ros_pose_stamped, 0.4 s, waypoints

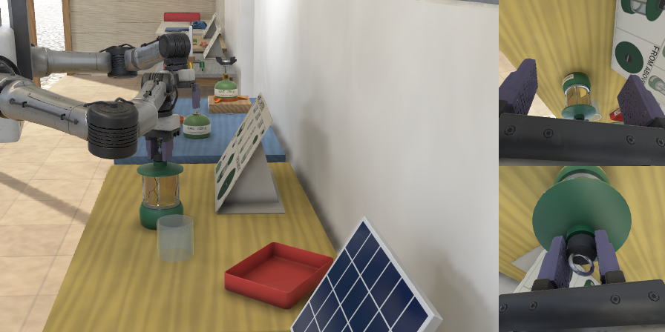R 429 -203 188, 0 0 -100, -82 58 0, 31. L 525 70 258, 4 -15 -99, 86 -49 11, 94. Base. Camera 231 -1813 643, 25 92 -29, 97 -26 1
right_pose: {position: {x: 0.4294, y: -0.2034, z: 0.1882}, orientation: {x: 0.459, y: -0.888, z: 0.001, w: 0.001}}
right_gripper: {position: 0.0309}
left_pose: {position: {x: 0.5248, y: 0.0697, z: 0.2579}, orientation: {x: 0.864, y: 0.498, z: -0.021, w: 0.075}}
left_gripper: {position: 0.0940}
base: {forward: 0.0000, left: 0.0000, turn_left: 0.000}

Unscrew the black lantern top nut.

right_pose: {position: {x: 0.4294, y: -0.2035, z: 0.1881}, orientation: {x: 0.803, y: -0.596, z: 0.001, w: 0.001}}
right_gripper: {position: 0.0167}
left_pose: {position: {x: 0.5249, y: 0.0697, z: 0.2580}, orientation: {x: 0.864, y: 0.498, z: -0.021, w: 0.075}}
base: {forward: 0.0000, left: 0.0001, turn_left: 0.000}
